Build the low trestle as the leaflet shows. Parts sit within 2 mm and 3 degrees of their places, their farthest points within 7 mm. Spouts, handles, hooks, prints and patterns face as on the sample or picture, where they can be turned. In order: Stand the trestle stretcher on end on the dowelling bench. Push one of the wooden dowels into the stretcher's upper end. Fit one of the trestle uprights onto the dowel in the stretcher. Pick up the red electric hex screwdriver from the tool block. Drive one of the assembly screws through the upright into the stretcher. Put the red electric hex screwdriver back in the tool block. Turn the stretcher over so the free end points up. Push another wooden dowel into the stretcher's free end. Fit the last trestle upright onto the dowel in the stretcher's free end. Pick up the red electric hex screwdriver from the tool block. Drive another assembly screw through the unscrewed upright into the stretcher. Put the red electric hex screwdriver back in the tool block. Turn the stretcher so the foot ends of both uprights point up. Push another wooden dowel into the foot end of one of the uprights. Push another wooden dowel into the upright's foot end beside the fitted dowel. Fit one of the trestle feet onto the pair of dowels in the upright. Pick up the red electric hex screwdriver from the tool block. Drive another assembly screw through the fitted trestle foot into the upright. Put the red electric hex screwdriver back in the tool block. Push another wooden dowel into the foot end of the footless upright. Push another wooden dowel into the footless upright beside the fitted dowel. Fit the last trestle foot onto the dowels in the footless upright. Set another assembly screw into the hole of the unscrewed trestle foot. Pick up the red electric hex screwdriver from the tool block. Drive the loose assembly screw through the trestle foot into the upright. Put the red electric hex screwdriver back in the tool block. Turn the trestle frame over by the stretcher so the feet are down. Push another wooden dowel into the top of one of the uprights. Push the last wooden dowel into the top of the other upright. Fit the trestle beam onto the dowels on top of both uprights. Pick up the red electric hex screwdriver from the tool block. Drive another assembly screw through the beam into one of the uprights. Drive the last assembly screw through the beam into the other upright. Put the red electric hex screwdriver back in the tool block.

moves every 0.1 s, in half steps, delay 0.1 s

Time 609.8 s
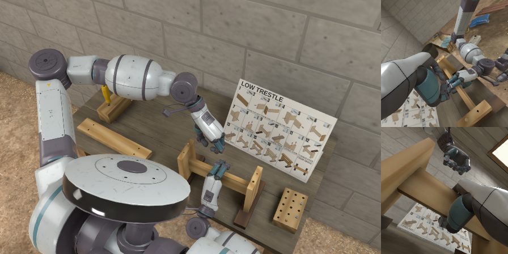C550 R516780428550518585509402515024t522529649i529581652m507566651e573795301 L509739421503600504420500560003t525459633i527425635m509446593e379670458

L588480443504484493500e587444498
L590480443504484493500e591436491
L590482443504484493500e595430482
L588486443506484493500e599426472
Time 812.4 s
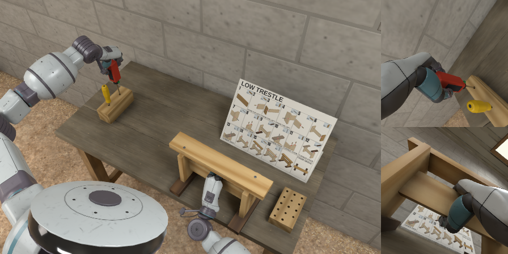C550 R515780427546520587510402518021t522531649i530580651m506565651e563795286 L391744545470591529436503423033t528470653i530414655m505419654e319706422

L500556498
L500554502
L498550500t497475493i500522494m501508497
L498556501
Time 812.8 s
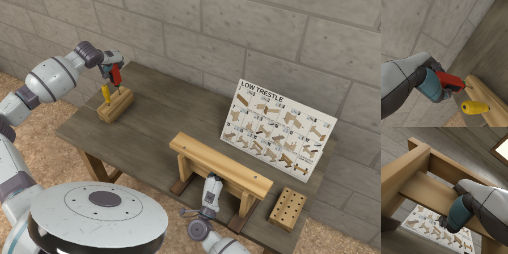C550 R515780427546520587510402517021t522531649i530580651m506565651e563795286 L391749544471591530436505423033t525470652i529413655m505418654e319708421

L495558505
L496528507
hold
hold
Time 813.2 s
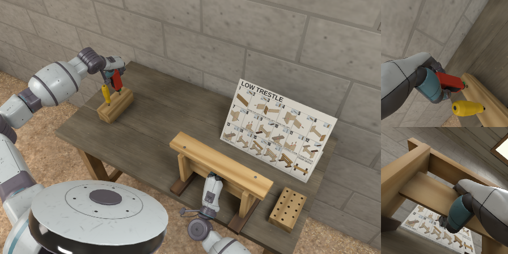C550 R515780427546520587510402518021t521531649i530580651m506565651e563795286 L391758545470591528436503423034t522471653i530415655m505418654e319709421

hold
hold
hold
hold
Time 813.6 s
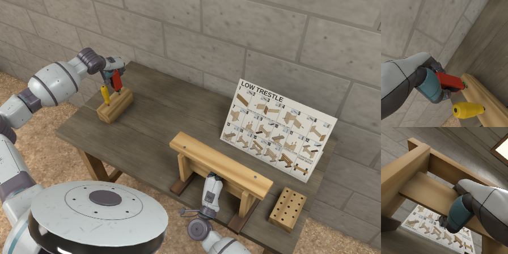C550 R515780427546520587510402518021t521531649i530580651m506565651e563795286 L391758545470591528436503423034t522471653i530415655m505419654e319709421

Rt502530492i500489498m501495499 L500496498502490500500t503467490i499524493m501510497
Rt500510498i500496499m500498499 L502498499502482500500t505453481i499534487m501515494
Rt500500499i500501500m500500499 L502498499500488500500t505451480i499535487
Rt500501500m500501500 L500500500500496500500t504461486i499528491m501513495
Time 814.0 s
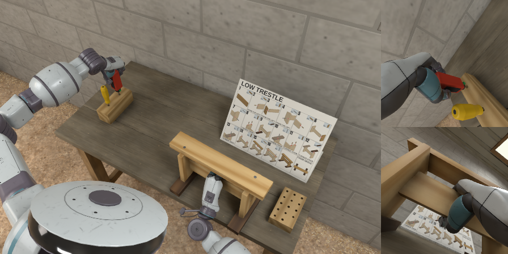C550 R515780427546520587510402518026t521527649i530581651m506565651e563795286 L391758545468591526442503418033t521470653i530415655m505419654e320710422

Rt500502500m500501500 L500500500t501486497i500510498m500504499
Rt500503500i500501500m500501500 Lt501501500i500499500m500499500
Rt500502500i500502500m500503500
Rt500497501i500509502m499512501 Lt500501500i500499500m500499500
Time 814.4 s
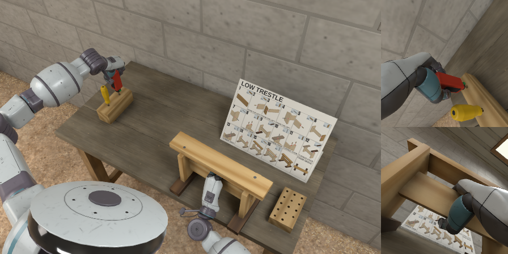C550 R515780427546521587510402518030t521525649i530583651m506567651e563795286 L391758545468591526443504418036t521472653i531414655m505417655e320710422

Rt500491503i500517503m500520502 Lm500499500
Rt500486504i499523503m500527503 Lt500502500i500498500m500497500
Rt500483503i499525501m500525502 Lt500506500i499494500m500491500
Rt501483501i499518500m500519502 Lt500510500i499490499m501487499
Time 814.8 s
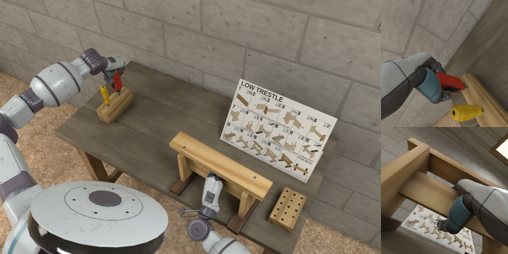C550 R515781427546521587510402518066t521512653i530605655m506592654e563795286 L391758545468591526443504418040t521474653i531412655m505415655e320710422

Rt501484499i500508500m500514501 Lt500509500i499491499m501488499
Rt501485498i500504500m500511500 Lt500504500i500495500m500493500
Rt501488498i500504500m500510499
Rt501493499i500502500m500506500
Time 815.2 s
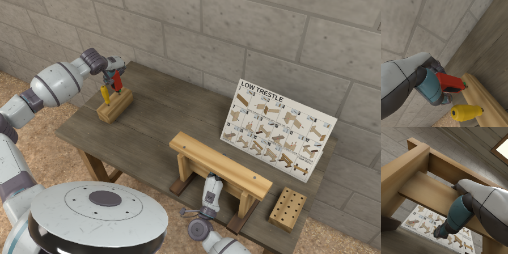C550 R515780427545521587510402518103t522492652i529619654m505611655e563795286 L391758545468591526443504418061t521483653i530402655m506402654e320710422

Rt500498500i500499500
Rt500502501
Rt500504501i500498500
Rt500506501i500498500
Rt499506501i500497500
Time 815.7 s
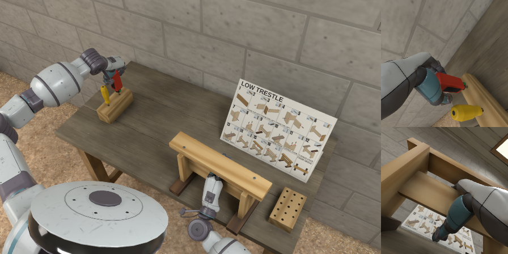C550 R515781427545521587510402518105t522492652i529618655m505616655e563795286 L391758545468591526443504418061t521483653i530402655m505401654e320710422

Rt499506501
Rt499505501
hold
R500500500t499504501
R500500498500500500500
R499500498
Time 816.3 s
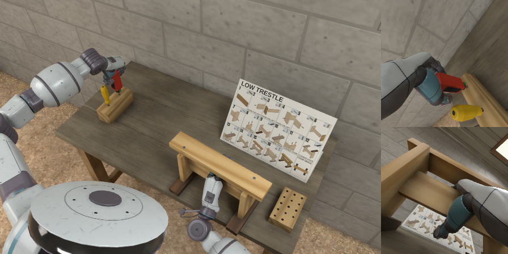C550 R515781427546520587510402517099t521497654i529616654m505616655e563795286 L391758545468591526443504418061t521483653i530402655m505401654e320710422

R499500498500500500500
R499500498t500510502i500493501m500497500
R499500496500500500500t501523501i500484501m501492499
R499500496t501535500i500477500m501488499
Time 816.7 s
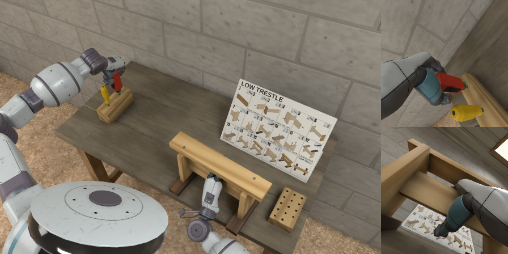C550 R515781426546519587510402517085t522505655i529609655m506612654e563795286 L391758545468591526443504418061t521483653i530402655m505401654e320710422

R499500498500500498500t501526500i500484500m500492500
Rt500516497i500487498m500490499
Rt499503498i500495499m500495500
Rt498496499i500499500m500499500
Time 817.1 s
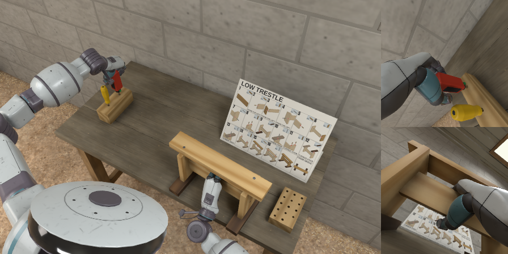C550 R514781426546519587510402517054t523523653i529595654m506600654e562795286 L391758545468591526443504418061t521483653i530402655m505401654e320710422

Rt498491501i500504501m500503501
Rt499491500i500505500
Rt499493500i501504500m500503500
Rt500495500i501503500
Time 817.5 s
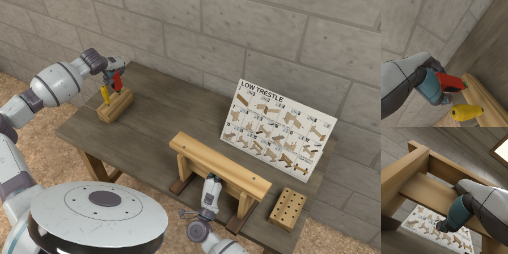C550 R514781426546519587509402517069t521513653i530601654m506603654e562795285 L391758544468591526443504418061t521483653i530402655m505401654e320710422

Ri500502500
Rt501499500i500504500m500502500
Rt500497499i500508500m500505500
Rt500493499i500512500m500508500
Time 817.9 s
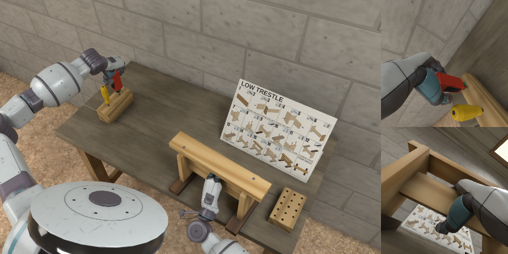C550 R514781426546519587509402517077t521510653i530607655m506606654e563795285 L391758544468591526443504418061t521483653i530402655m505401654e320710422

Rt500490500i500514500m500510501
Ri499511499m500507500
Ri499507499
Ri500502500
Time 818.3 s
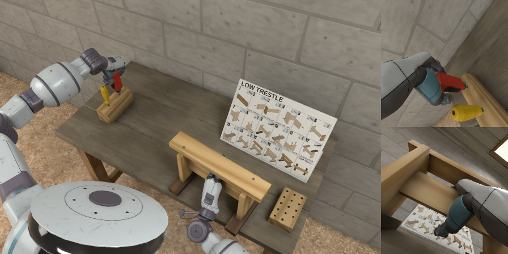C550 R514781426546519587509402517099t521499653i529622654m506616654e563795285 L391758545468591526443504418061t521483653i530402655m505401654e320710422

hold
Ri500497500
Ri500496500
Ri500496500
R498500493502500500500i500497500 L502492499
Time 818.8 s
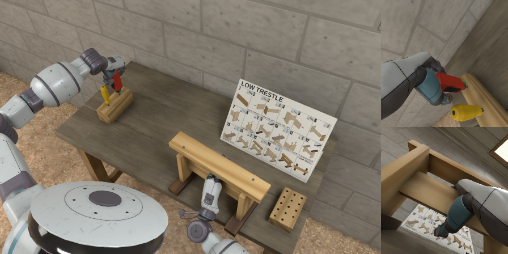C550 R514781426546519587509402517098t521499653i530619654m506616654e563795285 L391758545468591526443504418061t521483653i530402655m505401654e320710422

R489500479504500499500i500497500 L508474494
R482498465507500496500 L511454490e501484502
R478494456510500494500 L513440487e501480502
R476492453509500496500 L516432485
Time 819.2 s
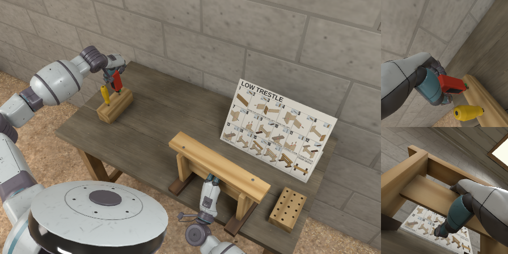C550 R511780420546515588507401513096t521499653i530616654m506616654e562796282 L392751543468591526443504418061t521483653i530402655m505401654e320707422

R476494455507500498500e499502477 L516430483
R476496455e501500478 L513424479
R478502456 L508418467
R474504453 L503422462
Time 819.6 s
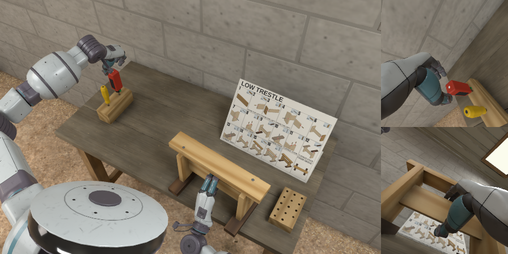C550 R506779410546511588506401509096t521499653i530616654m506616654e561797276 L395735539468591526443504418061t521483653i530402655m505401654e320704422

R471502448 L500440467
R470498444e495502468 L499466479
R469490439e497500468 L498488493
R468488443e495502468
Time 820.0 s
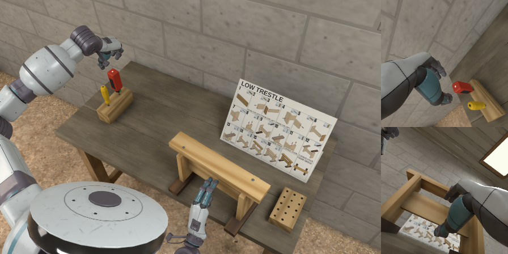C550 R500779398546511588506401509096t521499653i530616654m506616654e560797269 L396724532468591527443504418061t521483653i530402655m505401654e318702421

R474488453e494504474
R485492470
R493496486
hold
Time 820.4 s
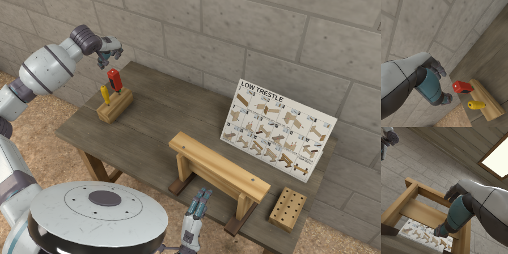C550 R495777389546511588506401509096t521499653i530616654m506616654e559798265 L395724533468591526443504418061t521483653i530402655m505401654e318702421

hold
L500500500
hold
hold
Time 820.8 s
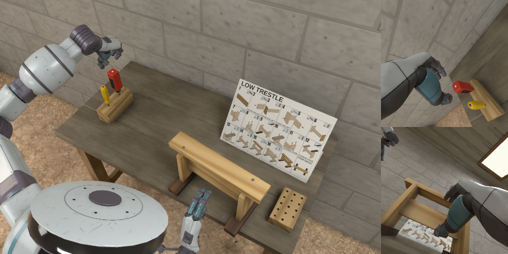C550 R495777389546511588506401509096t521499653i530616654m506616654e559798265 L396724533468591526443503418061t521483653i530402655m505401654e318702421

hold
hold
hold
hold
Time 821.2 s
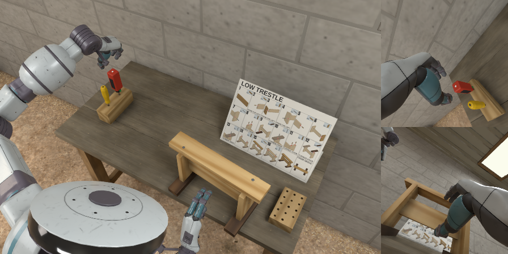C550 R495777389546511588506401509096t521499653i530616654m506616654e559798265 L396724533468591526443504418061t521483653i530402655m505401654e318702421

hold
hold
hold
hold
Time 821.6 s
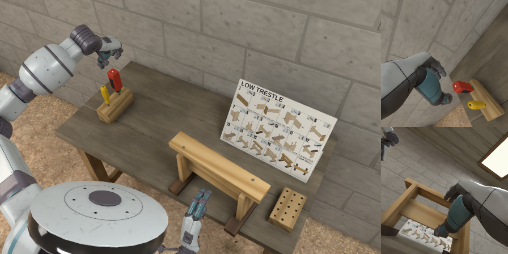C550 R495777389546511588506401509096t521499653i530616654m506616654e559798265 L395724533468591526443504418061t521483653i530402655m505401654e318702421

done
